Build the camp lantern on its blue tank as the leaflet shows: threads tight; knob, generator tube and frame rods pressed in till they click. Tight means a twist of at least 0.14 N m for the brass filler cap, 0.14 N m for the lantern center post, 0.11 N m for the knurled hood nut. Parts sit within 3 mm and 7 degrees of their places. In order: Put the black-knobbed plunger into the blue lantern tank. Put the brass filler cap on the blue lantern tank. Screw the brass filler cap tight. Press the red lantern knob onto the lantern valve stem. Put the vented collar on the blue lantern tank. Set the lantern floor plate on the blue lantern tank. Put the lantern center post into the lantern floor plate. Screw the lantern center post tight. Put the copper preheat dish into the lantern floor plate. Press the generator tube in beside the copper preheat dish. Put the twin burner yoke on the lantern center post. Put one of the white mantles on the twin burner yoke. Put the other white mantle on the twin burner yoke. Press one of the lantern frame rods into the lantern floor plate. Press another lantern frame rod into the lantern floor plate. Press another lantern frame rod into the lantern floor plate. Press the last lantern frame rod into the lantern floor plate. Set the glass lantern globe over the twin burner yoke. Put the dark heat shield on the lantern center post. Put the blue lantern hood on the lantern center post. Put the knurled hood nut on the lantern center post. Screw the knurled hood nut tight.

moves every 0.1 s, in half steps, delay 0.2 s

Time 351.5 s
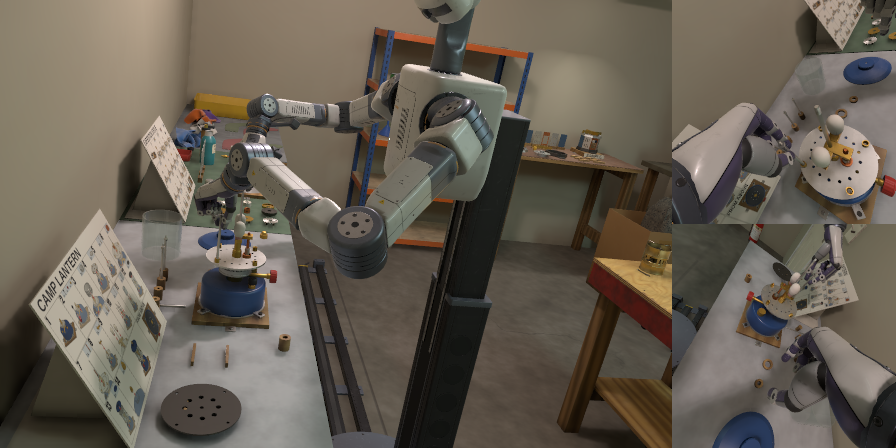C520 R457621646501600500488500401028t515517625i515576625m506544574r490540566l479539559e520578721 L450622564507598520585504448000t515464624i516445625m507456568r490459561l478460555e521591481

Li499496500m500500502r500500502l500500502
Lt500501500i499496500m500501503r500501503l500501503
Lm500501504
Lt500501500i500498500r500500502l501501503
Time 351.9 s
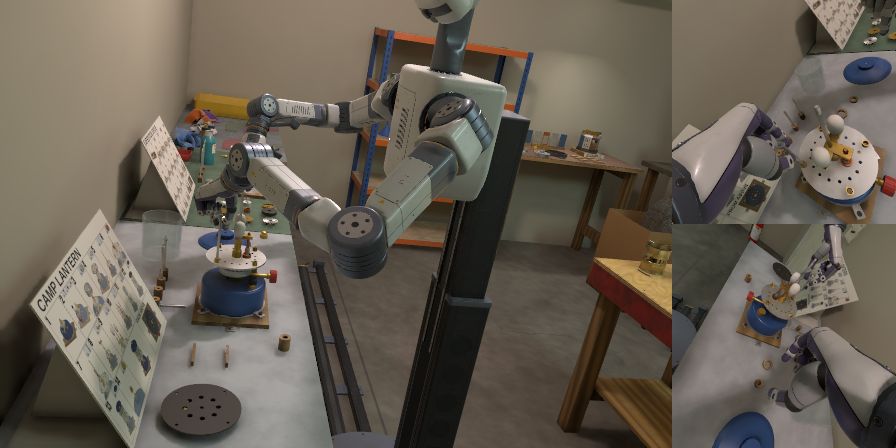C520 R457621646501600500488500401028t515517625i515576625m506544574r490540566l479539559e520578721 L450622564507598520585504448004t515468624i516441625m507456569r490459562l478460556e521591481

L500498500m500500502r500500502
L500484500499500497500m500499502
L498468499497500495500
L498462499496502494500
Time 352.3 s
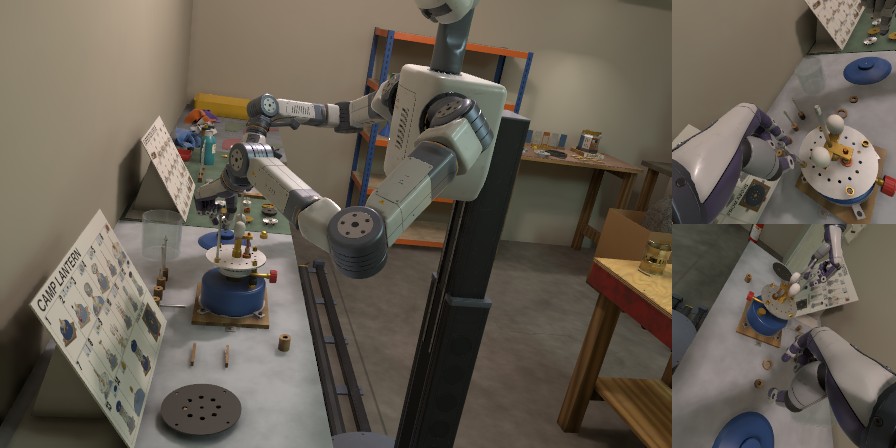C520 R457621646501600500488500401028t515517625i515576625m506544574r490540566l479539559e520578721 L450622564507598520585504448006t515468624i516438625m507457573r490460565l479461559e521591481

L498466499497502495500
L500480500
L500492500
hold
